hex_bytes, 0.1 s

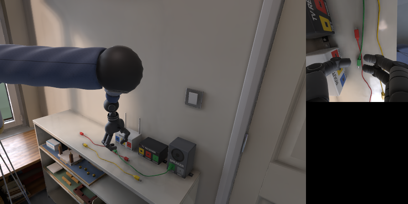R -167 591 864, 10 99 11, -76 15 -64, 30, tips 0 -27 159, 15 26 160, -15 25 160. Camera 652, 2 34 94, 100 -6 0

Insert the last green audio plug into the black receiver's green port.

7D980C8737FF8037C3CDD800800800800800800800800800
